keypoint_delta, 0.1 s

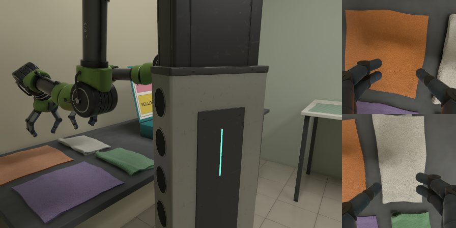R -395 284 1005, -11 99 11, 63 -2 77, 56, tips 0 -37 146, 12 36 147, -12 36 147. L -518 283 896, -23 97 2, 62 13 77, 56, tips 0 37 145, 12 -36 146, -12 -36 147. Base. Camera 399, 0 23 97, 100 0 0

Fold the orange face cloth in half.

R481499519488498502494498509t500500500i500500500m500500500 L528500464491500506486495499t500500500i500500500m500499499 B500500500
